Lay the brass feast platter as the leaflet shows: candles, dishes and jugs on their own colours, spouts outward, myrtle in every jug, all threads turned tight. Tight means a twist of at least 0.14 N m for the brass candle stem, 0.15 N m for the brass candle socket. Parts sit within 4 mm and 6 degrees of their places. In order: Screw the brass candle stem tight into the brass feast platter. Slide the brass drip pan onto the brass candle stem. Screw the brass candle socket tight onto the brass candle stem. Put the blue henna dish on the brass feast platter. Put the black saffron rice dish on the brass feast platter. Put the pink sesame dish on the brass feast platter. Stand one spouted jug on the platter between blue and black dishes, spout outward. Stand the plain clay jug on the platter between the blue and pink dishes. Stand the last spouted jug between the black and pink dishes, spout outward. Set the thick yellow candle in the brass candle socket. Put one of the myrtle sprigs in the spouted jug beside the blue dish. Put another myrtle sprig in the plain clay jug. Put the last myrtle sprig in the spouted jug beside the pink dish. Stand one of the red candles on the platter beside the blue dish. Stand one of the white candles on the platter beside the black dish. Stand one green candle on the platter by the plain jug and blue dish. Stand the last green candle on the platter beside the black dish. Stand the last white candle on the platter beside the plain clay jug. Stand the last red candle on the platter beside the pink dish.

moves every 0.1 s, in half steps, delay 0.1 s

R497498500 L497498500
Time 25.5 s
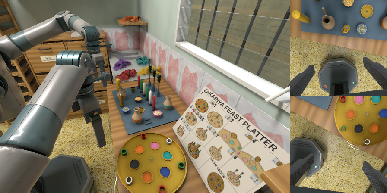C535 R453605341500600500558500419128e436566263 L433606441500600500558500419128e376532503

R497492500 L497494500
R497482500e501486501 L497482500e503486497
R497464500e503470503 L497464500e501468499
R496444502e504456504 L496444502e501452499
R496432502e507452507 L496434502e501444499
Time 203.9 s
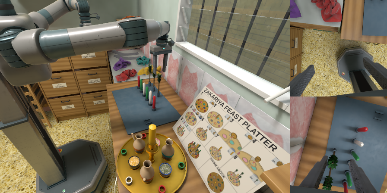C535 R524605470499600500409499459058e488529393 L401581522500600500551500414128e347511587

R503502528501512499500
hold
hold
hold
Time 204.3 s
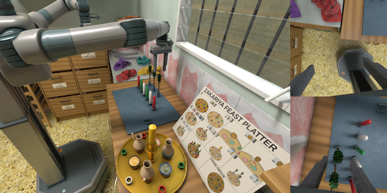C535 R525605474500600500407500464058e487529397 L401581521500600500551500414128e347511587

R499498499
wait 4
R498500496
hold
hold
R498512496
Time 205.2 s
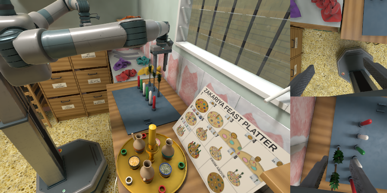C535 R525606473500600500407500464058e488529397 L401581521500600500551500414128e347511587

R500528497
R500552497
R500568497
R497574497
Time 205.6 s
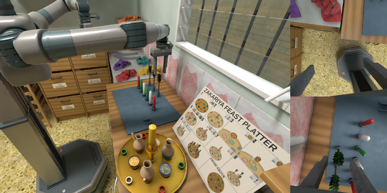C535 R525612473500600500407500464058e488533397 L401581521500600500551500414128e347511587

R499568499
R497554497
R499538499e499520513
R497522497
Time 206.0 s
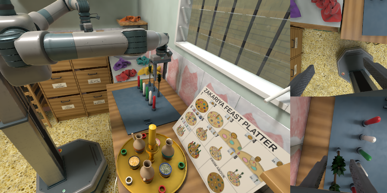C535 R525622473500600500407500464058e488538398 L401581521500600500551500414128e347511587

R499510499
hold
hold
hold
R497498497500500500469
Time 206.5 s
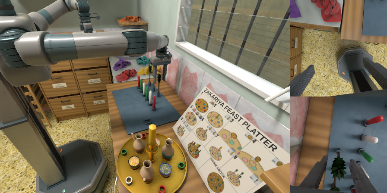C535 R525624473500600500407500464058e488539398 L401581521500600500551500414128e347511587

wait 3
R499498499
hold
hold
R497488500
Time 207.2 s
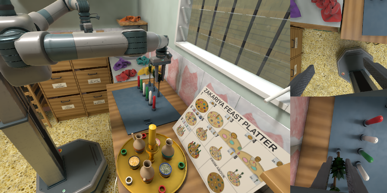C535 R525624473500600500407500464033e488539398 L401581521500600500551500414128e347511587

R496474499
R496448499
R497422497
R496394490
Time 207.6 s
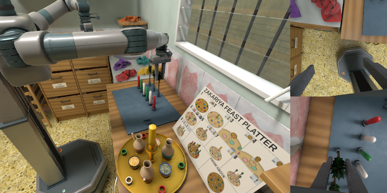C535 R525618473500600500407500464033e488535397 L401581521500600500551500414128e347511587

R490376479
R479374455
R467382430
R454404406
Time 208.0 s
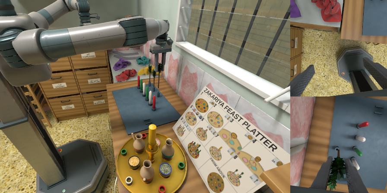C535 R523599468500600501407501464033e488525390 L401581522500600500551500414128e347511587

R446426388e492456384
R440452374e487468372
R439470367
R436484364
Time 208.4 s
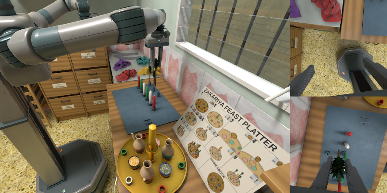C535 R516589453501600501407501464033e486520375 L401581521500600500551500414128e347511587

R435492363
R435494363
R435496363
R436496361
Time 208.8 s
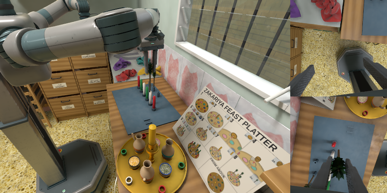C535 R505588429501600501407501464033e480520346 L401581521500600500551500414128e347511587

R439496361e443518374
R440496360
R443496360
R446496360
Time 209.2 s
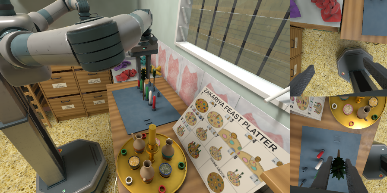C535 R497587410501600501407501464033e473522330 L401581521500600500551500414128e347511587

R451496357
R457498357
R464496355
R472496352
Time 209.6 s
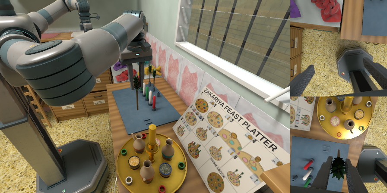C535 R490587387500600501407501464033e459530311 L401581521500600500551500414128e347511587

R482496350
R496496350
R509496351
R525496355
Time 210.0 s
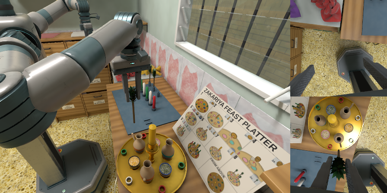C535 R488586361500600501407500464033e440541294 L401581521500600500551500414128e347512587

R541496359
R552498362e461526480
R556504366e470524485
R550518379
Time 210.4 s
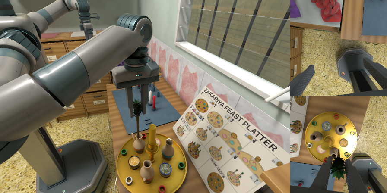C535 R494586342499600501407500464033e433544290 L401581521500600500551500414128e347512587

R543530397
R529542426
R519544454
R509536476
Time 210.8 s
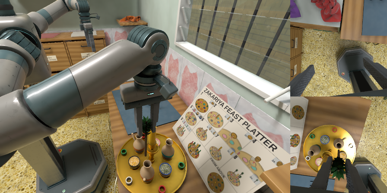C535 R501592326499600501407500464033e429548287 L401581521500600500551500414128e347512587

R503526489
hold
hold
R497500500
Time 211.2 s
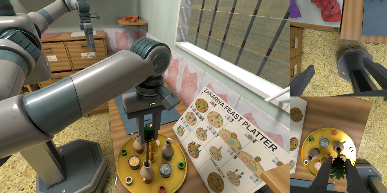C535 R502595324500600500407500464033e428548287 L401581521500600500551500414128e347512587

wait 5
R497496503
R496496504
hold
hold
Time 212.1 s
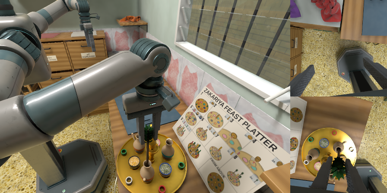C535 R502595325500600500407500464033e428548287 L401581521500600500551500414128e347512587

hold
hold
R497502500
R497508500
R497516500
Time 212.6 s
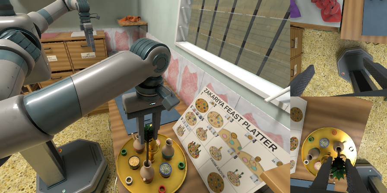C535 R502596325500600500407500464033e428548287 L401581521500600500551500414128e347512587

R497524500
R497538500
R496550502
R496566502500500497500e491512497
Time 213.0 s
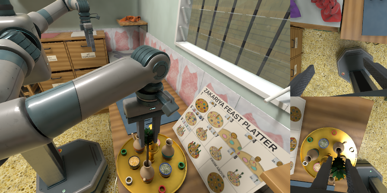C535 R502601325499600500407499464033e427548287 L401581521500600500551500414128e347512587

R497576503e491514497
R499584501500500500500
R503584503500500503500
R503574503499500504500
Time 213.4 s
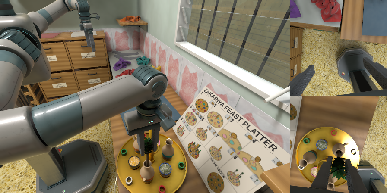C535 R502613325500600500407500464033e426550286 L401581521500600500551500414128e347511587

R504556504499500504500
R503536503
R501520501499500501500
R499510501
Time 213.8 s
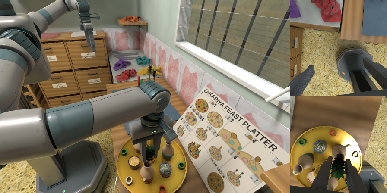C535 R503622325497600499407497464033e429548287 L401581521500600500551500414128e347511587

hold
hold
hold
hold
R497498500500500500525
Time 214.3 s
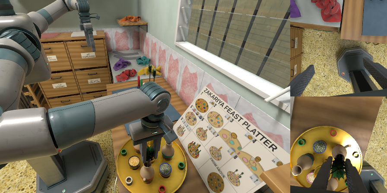C535 R503623325497600499407497464033e429548288 L401581521500600500551500414128e347511587

hold
hold
hold
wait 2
R497482500
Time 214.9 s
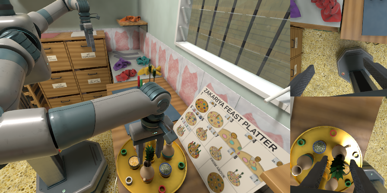C535 R503623325497600499407497464058e429548288 L401581521500600500551500414128e347511587

R497464500
R497436500
R497414503
R499388504
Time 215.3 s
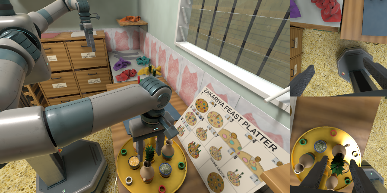C535 R503615325497600499407497464058e429548287 L401581521500600500551500414128e347511587

R500368508e520492511
R506358522
R512360539
R521378567
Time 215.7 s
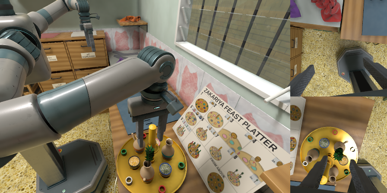C535 R504595328497600499407497464058e433546289 L401581521500600500551500414128e347511587

R532402594499498501500
R541436616
R544468631
R546494638500498500500
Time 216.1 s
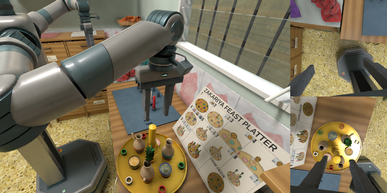C535 R510583344497600498407496463058e446537297 L401581521500600500551500414128e347511587

R542510642
R534518643e578458577
R526520647501498499500e577458584
R519520648
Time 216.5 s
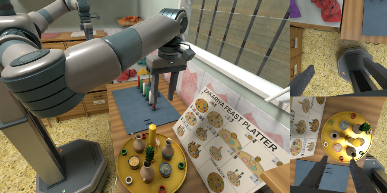C535 R517585366496600498407496463058e458530309 L401581521500600500551500414128e347511587

R515520650501498499500
R511522648501498499500
R508522648503498497500
R504522650
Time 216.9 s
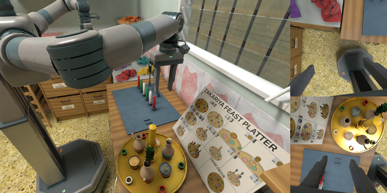C535 R520589390497600498408496462058e469526324 L401581521500600500551500414128e347512587

R501522650503498497500e558482605
R498522650
R495522650501496499500
R495522650
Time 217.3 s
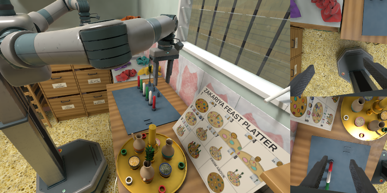C535 R520592414498600498408497461058e479523341 L401581521500600500551500414128e347511587

R492522650
R492522650503498497500e537498629
R491522649
R489520647503498497500
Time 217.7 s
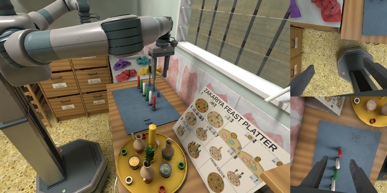C535 R520596437498600499409498459058e485523361 L401581521500600500551500414128e347511587

R489520647503498497500
R489522647
R491522649503498497500
R491522649
